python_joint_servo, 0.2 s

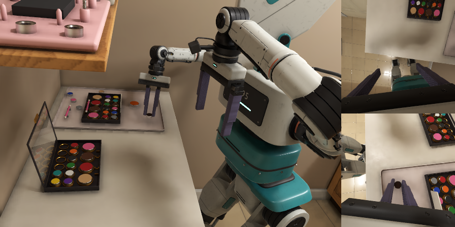R joints 115 116 -111 129 -82 82 -43, 288 -388 53, 20 33 -92, 85 -53 0, 25. L joints 126 25 -79 109 -50 101 -89, 290 64 294, 0 0 -100, 0 -100 0, 128. Torso joints 303. Base. Camera 713 643 683, -40 -78 -49, -91 40 11
right.servo_j([2.016, 2.033, -1.935, 2.257, -1.424, 1.436, -0.758])
right.gripper.move(0.025)
left.servo_j([2.199, 0.442, -1.387, 1.907, -0.872, 1.769, -1.549])
left.gripper.move(0.128)
torso.move(0.303)
base.move(0.000, 0.000, 0.000)

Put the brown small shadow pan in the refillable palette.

right.servo_j([2.009, 1.874, -1.947, 2.260, -1.458, 1.334, -0.485])
right.gripper.move(0.000)
